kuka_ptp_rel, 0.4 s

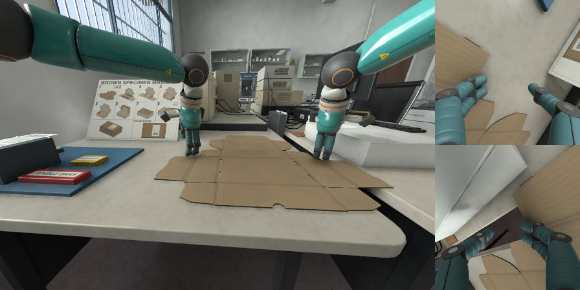R joints 124 61 -114 90 -106 57 94, 655 -268 30, 40 -23 -89, -78 43 -46, 44, tips 0 -32 146, 12 29 146, -12 30 146. L joints 103 49 -76 88 -122 86 98, 645 171 35, 38 25 -89, 73 51 46, 69, tips 0 44 146, 12 -42 147, -12 -42 147. Torso joints 369. Base. Head 7 18. Camera 185 11 185, 94 11 -31, 12 -99 0

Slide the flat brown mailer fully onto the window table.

R: PTP_REL {A1 3.14, A2 3.18, A3 -1.89, A4 16.19, A5 -6.57, A6 4.25, A7 13.73}
R: GRIP(45.7)
L: PTP_REL {A1 -2.28, A2 8.47, A3 -0.28, A4 17.29, A5 -0.09, A6 3.14, A7 8.29}
L: GRIP(74.4)
SET_torso({t1 -0.9})
